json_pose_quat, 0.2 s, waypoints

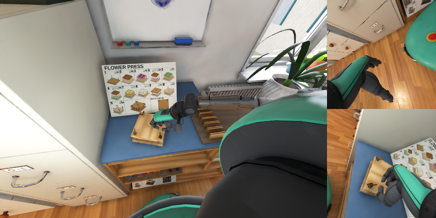R 369 -223 889, 0 1 -100, 79 62 0, 4, tips 18 34 105, 18 61 107, 7 43 73, -10 40 65, -21 39 59. L 50 374 457, -34 19 -92, -94 -2 34, 96, tips 15 12 123, 21 -106 124, 4 -106 125, -13 -107 122, -28 -104 102. Base. Head -33 43. Camera 96 -45 1368, 57 -40 -72, -54 -84 3
{"right": {"position": [0.369, -0.223, 0.889], "rotation": [0.004, -0.438, -0.899, -0.004], "gripper": 0.004, "thumb": [0.018, 0.034, 0.105], "index": [0.018, 0.061, 0.107], "middle": [0.007, 0.043, 0.073], "ring": [-0.010, 0.040, 0.065], "little": [-0.021, 0.039, 0.059]}, "left": {"position": [0.050, 0.374, 0.457], "rotation": [0.056, 0.687, -0.699, -0.191], "gripper": 0.096, "thumb": [0.015, 0.012, 0.123], "index": [0.021, -0.106, 0.124], "middle": [0.004, -0.106, 0.125], "ring": [-0.013, -0.107, 0.122], "little": [-0.028, -0.104, 0.102]}, "base": [0.000, 0.000, 0.000], "head": [-0.571, 0.746]}

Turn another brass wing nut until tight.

{"right": {"position": [0.376, -0.230, 0.889], "rotation": [0.005, -0.354, -0.935, 0.002], "thumb": [0.018, 0.033, 0.106], "index": [0.018, 0.061, 0.106], "middle": [0.006, 0.043, 0.075], "ring": [-0.010, 0.040, 0.066]}}
